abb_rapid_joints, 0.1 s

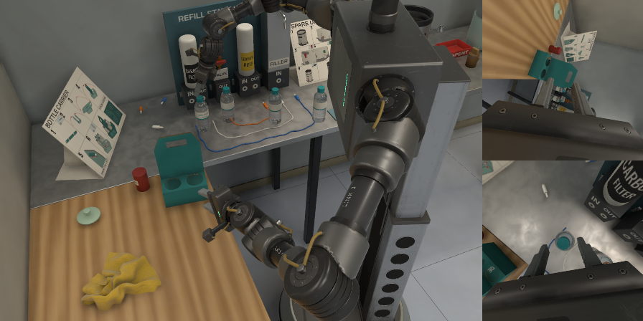R joints 82 60 -104 83 -53 -14 -52, 581 -520 204, 33 -9 -94, -29 -96 -1, 56. L joints 61 60 -104 122 11 -16 -29, 503 170 281, 60 -71 -37, 24 -29 93, 36. Torso joints 928. Base. Camera 359 988 1144, 4 -75 -66, -100 0 -5
T_ROB_R: MoveAbsJ [82.3,59.8,-103.9,83.4,-53.3,-14.1,-51.8], vmax, fine, tool0;
T_ROB_R: g_MoveTo 55.5;
T_ROB_L: MoveAbsJ [61.4,60.1,-103.7,122.1,11.3,-16.0,-28.6], vmax, fine, tool0;
T_ROB_L: g_MoveTo 35.5;
Set_torso [928.4];
Set_base [0.0,0.0,0.0];

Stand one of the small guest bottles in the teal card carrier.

T_ROB_R: MoveAbsJ [80.5,57.7,-107.0,80.7,-48.7,-14.0,-52.1], vmax, fine, tool0;
T_ROB_R: g_MoveTo 50.5;
T_ROB_L: MoveAbsJ [61.5,60.0,-103.7,121.9,11.2,-15.9,-28.5], vmax, fine, tool0;
Set_base [-0.1,0.0,0.0];
